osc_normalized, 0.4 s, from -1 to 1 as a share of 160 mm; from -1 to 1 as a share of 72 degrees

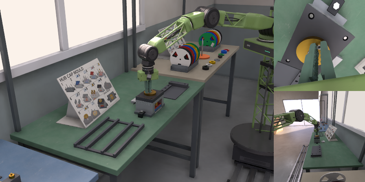R 1140 279 114, 0 0 -100, 100 -4 0, 8. Base. Camera 1748 1817 788, -31 -88 -37, -94 34 -2

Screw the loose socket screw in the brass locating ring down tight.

[0.000, 0.000, 0.005, 0.000, 0.000, -0.493, 1.00, 0.000, 0.000, 0.000]
